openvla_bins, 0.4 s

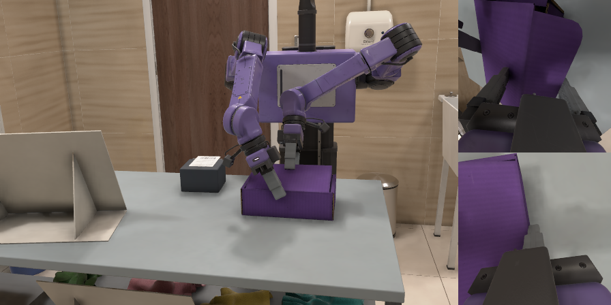R 127 104 1198, 46 89 3, -24 16 -96, 0. L 180 48 1351, -8 97 -24, 23 25 94, 94. Base. Camera 493, -4 -96 -26

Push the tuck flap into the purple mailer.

128 128 128 128 128 128 0 123 117 104 161 128 119 254 128 128 128
